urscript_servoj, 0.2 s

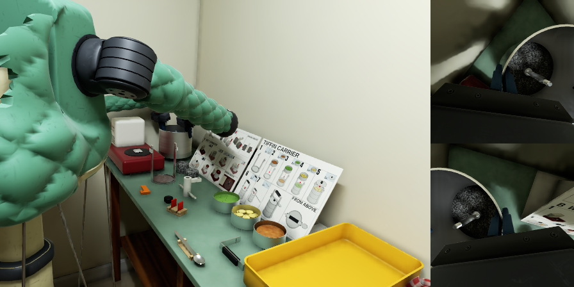R joints 66 20 -68 68 -132 84 59, 1015 -97 995, 29 -9 -95, -27 -96 1, 4. L joints 64 16 -60 57 -129 77 19, 1066 88 993, 29 -8 -95, -26 -97 0, 4. Torso joints 850. Base. Camera -616 -657 1442, 93 23 -27, 26 -96 7
servoj([1.1484, 0.3478, -1.1909, 1.1891, -2.3045, 1.4592, 1.0372]) # right
rq_move(245) # right
servoj([1.1249, 0.2721, -1.0406, 1.0003, -2.2502, 1.3409, 0.3389]) # left
rq_move(245) # left
set_torso([0.850])
set_base([0.000, 0.000, 0.0000])

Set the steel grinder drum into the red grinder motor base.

servoj([1.1508, 0.3525, -1.1880, 1.1971, -2.3016, 1.4551, 1.0270]) # right
rq_move(255) # right
servoj([1.1285, 0.2744, -1.0410, 1.0024, -2.2519, 1.3409, 0.3333]) # left
rq_move(255) # left
set_base([0.000, 0.000, -0.0003])
